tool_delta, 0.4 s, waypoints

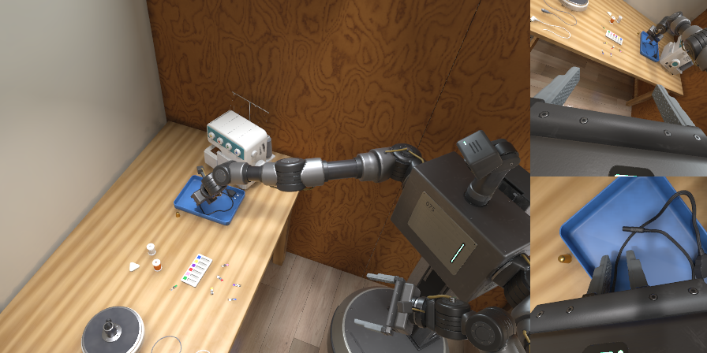R -205 1288 1068, -33 87 37, 72 -2 69, 24. L 299 966 485, -73 51 45, 35 -29 89, 110. Base. Camera 1337, 3 73 68, 100 -4 0

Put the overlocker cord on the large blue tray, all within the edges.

R486493530497501510500 L500500500 B500500500
